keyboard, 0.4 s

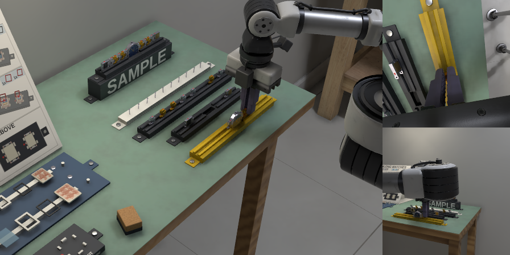R 179 831 1111, 0 100 1, 78 0 -62, 5. Camera 1688, 4 63 78, 100 -7 0

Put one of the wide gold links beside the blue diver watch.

> a2 s4 x5
